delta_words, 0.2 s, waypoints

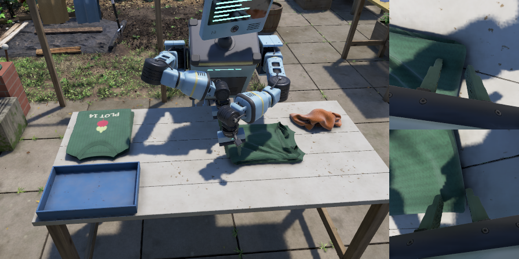R 154 959 1217, 17 99 1, -98 17 -5, 40. L 171 957 1027, 17 99 1, -98 17 -5, 40. Base. Camera 1798, 0 63 78, 100 0 0

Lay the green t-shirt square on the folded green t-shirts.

R down 8 away 1 tipaway 0 open 1 L down 7 tipaway 0 open 1 B500500500
